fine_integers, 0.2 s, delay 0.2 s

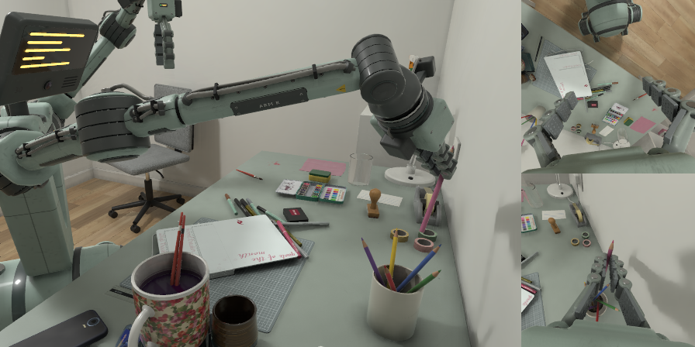R 727 -624 276, 77 19 -61, 24 -97 0, 7. L 404 -55 390, 0 0 -100, 0 100 0, 116. Camera 262 -995 452, 37 86 -35, 92 -39 2
72707,-62389,27564,-27129,-3276,-13247,681,40391,-5496,38979,-34,31412,-30,11600

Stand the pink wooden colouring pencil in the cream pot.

71691,-62609,24545,-27136,-3274,-13253,502,40395,-5494,38968,-33,31415,-28,11600
